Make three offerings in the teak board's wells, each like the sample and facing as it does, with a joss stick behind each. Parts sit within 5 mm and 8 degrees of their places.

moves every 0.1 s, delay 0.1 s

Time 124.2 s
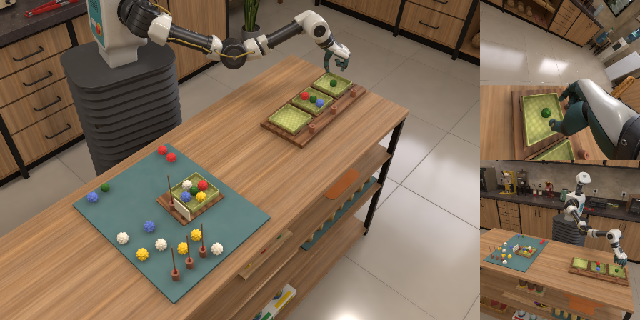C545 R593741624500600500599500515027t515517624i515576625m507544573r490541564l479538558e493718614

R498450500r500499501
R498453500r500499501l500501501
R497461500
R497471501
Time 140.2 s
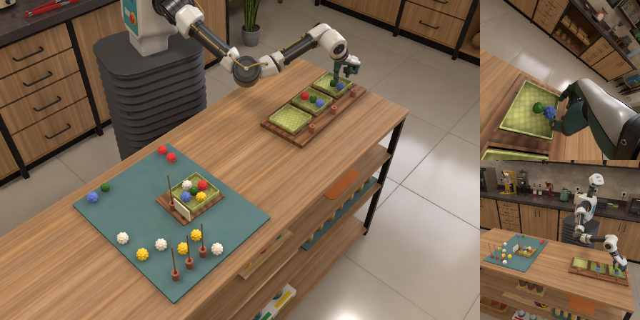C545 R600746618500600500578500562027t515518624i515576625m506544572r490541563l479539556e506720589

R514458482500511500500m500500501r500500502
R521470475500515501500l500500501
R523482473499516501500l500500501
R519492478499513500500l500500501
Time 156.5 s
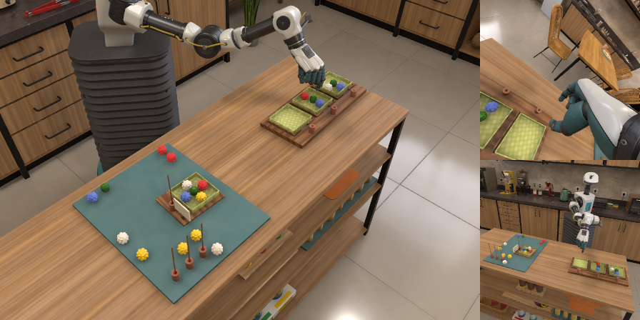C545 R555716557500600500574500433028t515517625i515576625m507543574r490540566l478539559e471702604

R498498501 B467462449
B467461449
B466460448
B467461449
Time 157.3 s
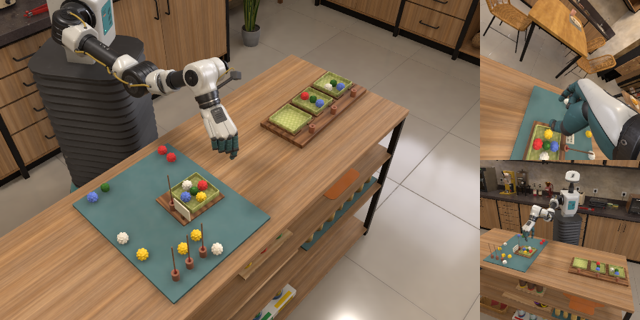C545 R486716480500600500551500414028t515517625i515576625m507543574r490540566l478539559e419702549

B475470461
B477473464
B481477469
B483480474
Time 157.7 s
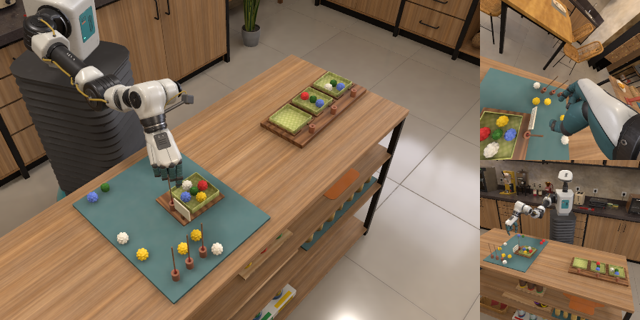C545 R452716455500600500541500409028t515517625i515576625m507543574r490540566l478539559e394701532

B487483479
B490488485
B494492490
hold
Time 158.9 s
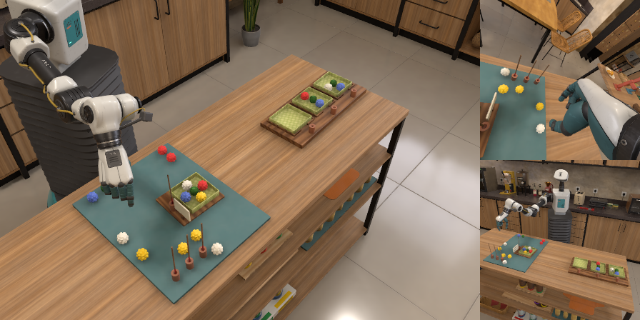C545 R427716442500600500530500405028t515517625i515576625m507543574r490540566l478539559e376705522

R471526500500510500500
R482539501501506500500
R493546501
R498547502500501500500
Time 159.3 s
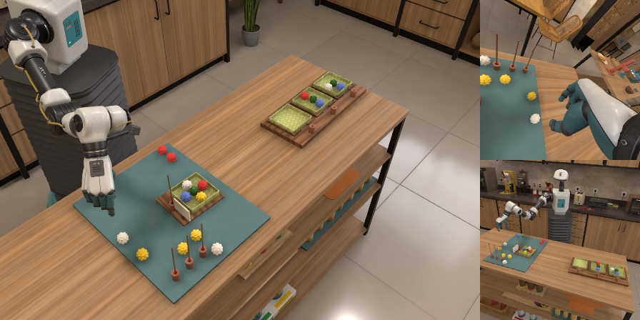C545 R416727442500600500516500401028t515517625i515576625m507543574r490540566l478539559e366717520

R500542502
R500537502
R499528501
R499521501
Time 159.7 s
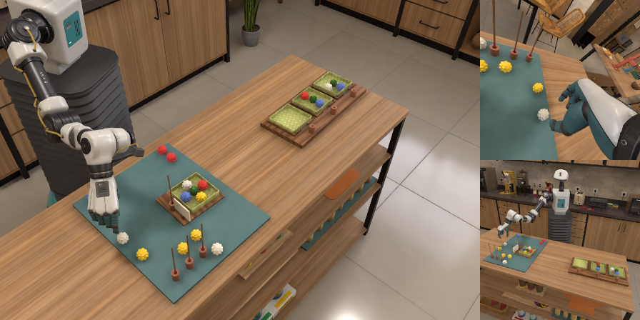C545 R415745442500600500515500401028t515517625i515576625m507543574r490540566l478539559e361726523

R499512501
R500506502
hold
hold
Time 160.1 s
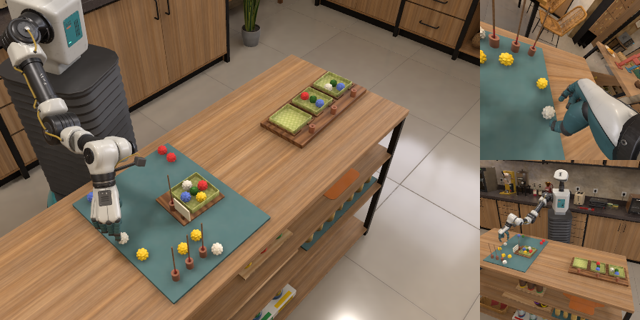C545 R415753442500600500515500401028t515517625i515576625m507543574r490540566l478539559e360729524

hold
R500512502t500505500i500496500
R500525502
R500525502t500505500i500496500
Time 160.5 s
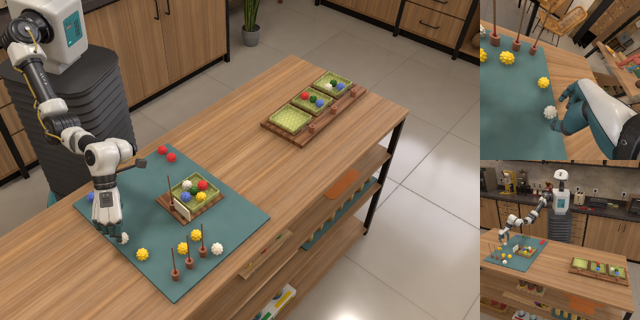C545 R416756442500600500515500401025t515519625i515574625m507543574r490540566l478539559e359729524

R500511501t500505500i500496500
R500502502t500504500i500496500
Rt500505500i500496500
Rt500505500i500496500
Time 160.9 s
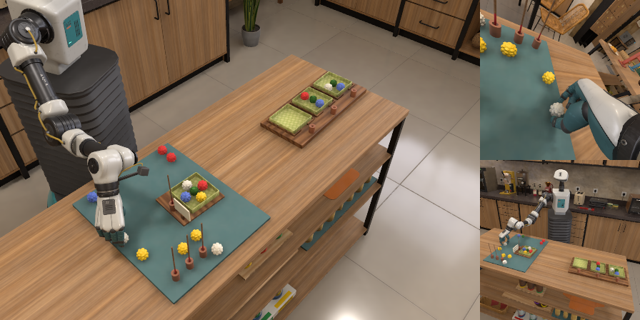C545 R416762442500600500515500401017t515525625i515570625m507543574r490540566l478539559e359731525

R499498501t500505500i500496500
Rt501503499i501497499
Rt501507498i501493498m500500497r500500498l501500498
R499497501r500500497
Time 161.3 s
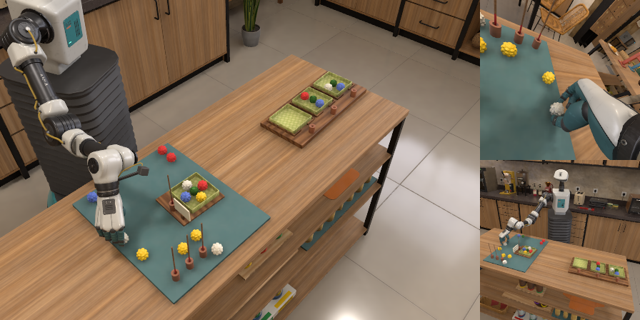C545 R416762442500600500515500401014t515527625i515568625m507543574r490540566l478539559e359731525

R499492501t500507498m500500497l501500497
R499485502m500500497r500500497
R500475502m500500497r500500497l500500498
R500466501i501493499m500500497l500500498
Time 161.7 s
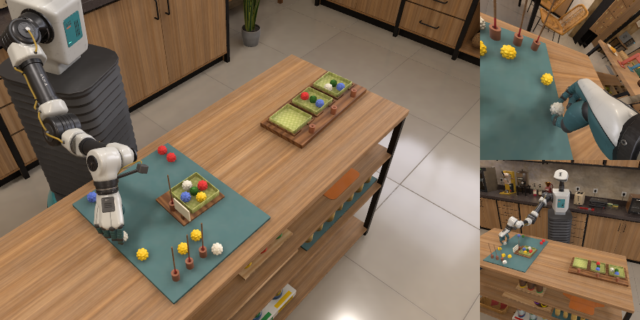C545 R416758442500600500515500401013t515528624i515568625m507543569r491540562l479539556e359731525

R499456501t501506499m500500497r499500497l500500498
R499449502
R499442502m500501498r500501498l500501498
R499442501
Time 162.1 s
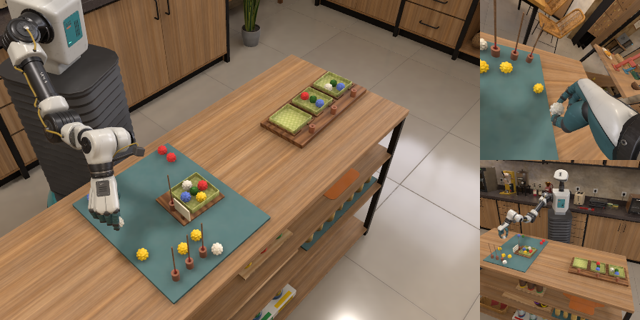C545 R416740442500600500515500401013t515527624i515567625m507544566r490540559l479540554e362725522

R499443501
R499447502t501507499m500500499r499502499l500501499
R500457502
R499468502
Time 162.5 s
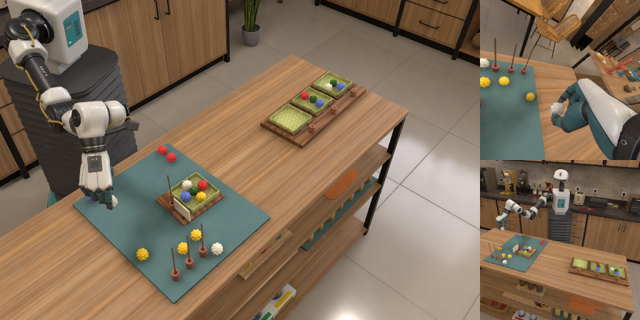C545 R416718442500600500515500401013t515527624i515567625m507544565r490542557l478541552e368714520

R499482502
hold
hold
hold
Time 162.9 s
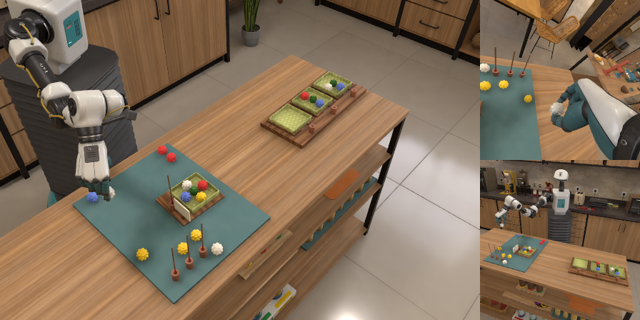C545 R416713442500600500515500401013t515527625i515567625m507544564r490542557l478541552e371708519

hold
hold
B503504505
B509511515
B516521527
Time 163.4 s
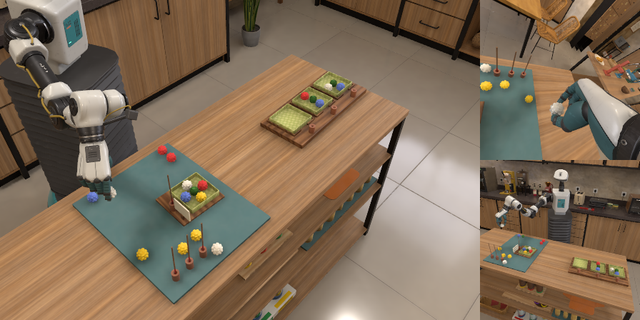C545 R418713443500600500516500401013t515527625i515567625m507544564r490542557l478541552e372708520

R505498504 B522529537
B527537547
B532543556
B535549562
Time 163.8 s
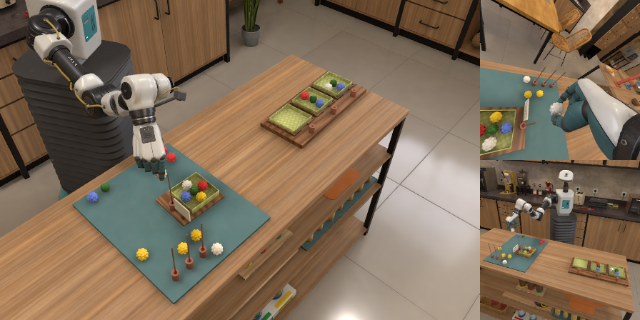C545 R453713464500600500528500404013t515527625i515567625m507544564r490542557l478541552e395708532

B538553567
B539556571
B540558574
B540558574
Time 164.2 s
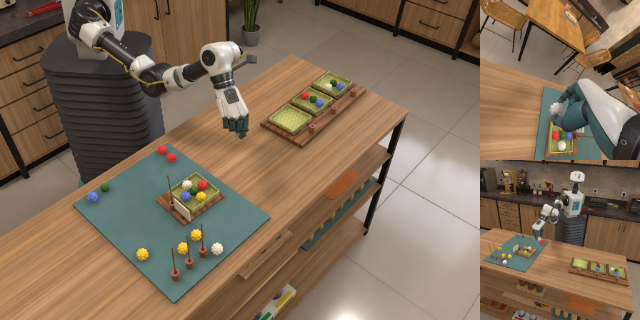C545 R506713506500600500546500411013t515527625i515567625m507544564r490542557l478541552e433708561

B539556571
B538554569
B535549563
Rt502507498 B532544557
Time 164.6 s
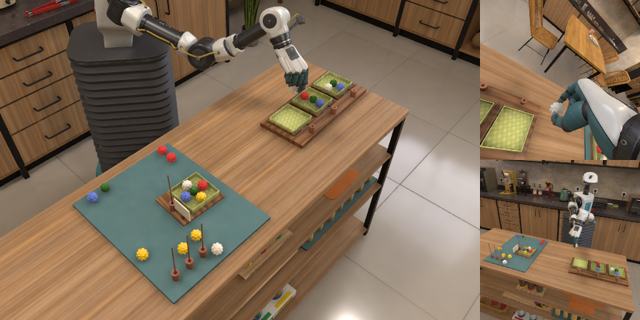C545 R550713561500600500563500422013t515527625i515567625m507544564r490542557l478541552e468708600

B527537548
B522529538
B516521527
B509512516
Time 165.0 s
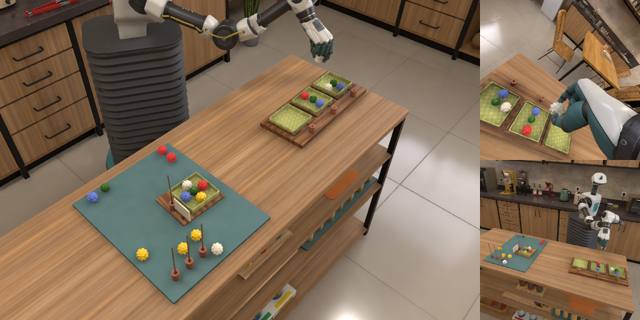C545 R572712600500600499573500431013t516528624i515567625m507544564r490542557l478541552e488708631

hold
hold
hold
hold
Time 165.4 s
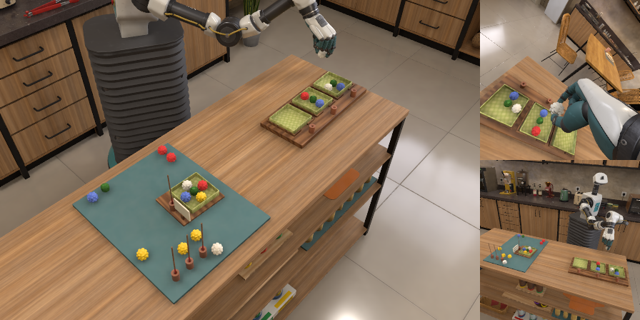C545 R574713605500600500574500433013t516528624i515567625m507544564r490542557l478541552e491708637

R500498505500500500500
hold
hold
hold
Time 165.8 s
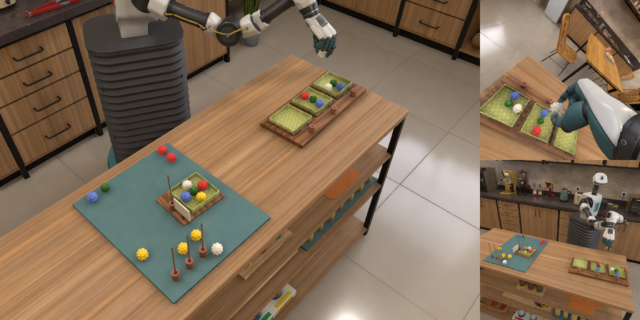C545 R574713606500600500574500433013t516528624i515567625m507544564r490542557l478541552e491708637

R491499491
R484501482500499500500
R478507472
R475514468500499500500
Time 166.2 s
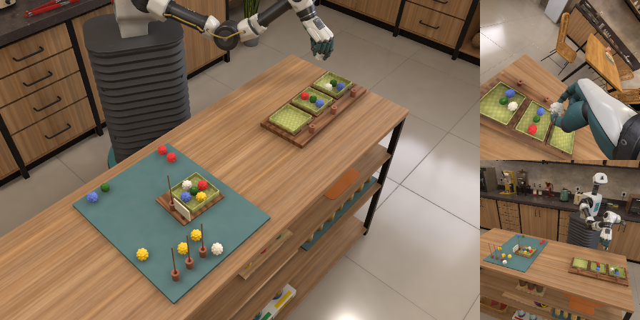C545 R571714600500600500574500433013t516528624i515567625m507544564r490542557l478541552e489710633

R480529475500499500500
R488543486
R494552496t500506499
R497553499
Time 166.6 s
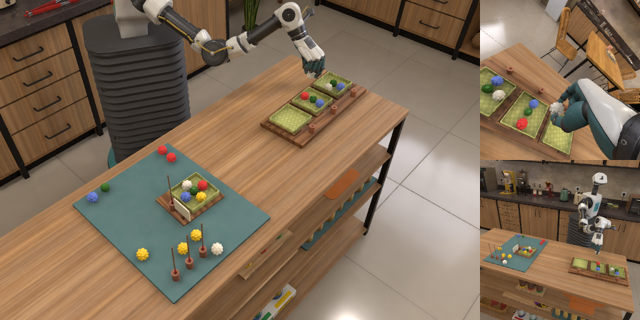C545 R564728591500600500575500434013t516528624i515567625m507544564r490542557l478541552e479720620

R499550501
R499545501
R499537501
R498528501
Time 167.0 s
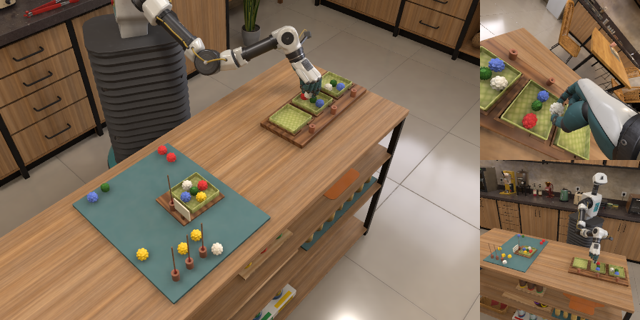C545 R564749591500600500575500434013t515527624i515567625m507544564r490542557l478541552e471729617

R498518501
R499512501
R499506500
R499503500
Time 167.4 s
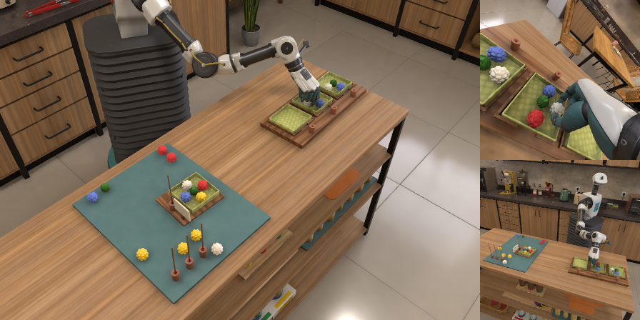C545 R564757591500600500575500434013t515527624i515567625m507544564r490542557l478541552e468732618

hold
hold
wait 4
R499497501
hold
